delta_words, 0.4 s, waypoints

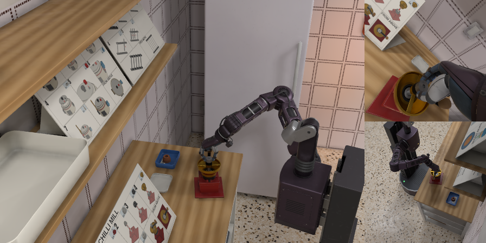R 89 1111 1456, 0 100 0, -99 0 16, 21, tips 12 21 104, 20 55 105, 5 55 105, -8 34 48, -18 33 44. Base. Camera 1281, -1 53 85, 100 3 0

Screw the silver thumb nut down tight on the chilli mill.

R up 1 cw 21 close 14t503516495i499493498m500490496r500501500l500501499 B500500500
